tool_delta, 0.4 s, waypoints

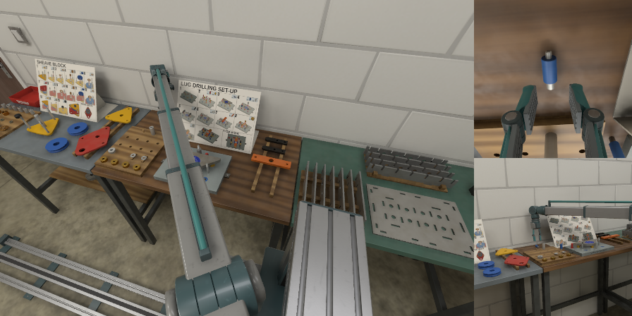R -399 716 1045, -4 99 -11, 95 0 -32, 34. Base. Camera 786, 0 72 70, 100 0 0

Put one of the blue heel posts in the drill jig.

R512497550 B500500500
